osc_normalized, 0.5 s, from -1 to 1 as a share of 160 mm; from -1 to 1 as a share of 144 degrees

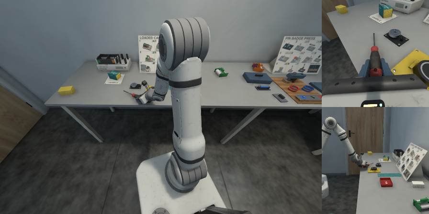R 572 113 19, 64 50 -58, 62 -78 1, 31. Base. Camera -3 127 567, 62 -19 -76, -30 -95 0

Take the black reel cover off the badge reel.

[0.000, 0.000, 0.000, 0.000, 0.000, 0.000, -0.24, 0.000, 0.000, 0.000]
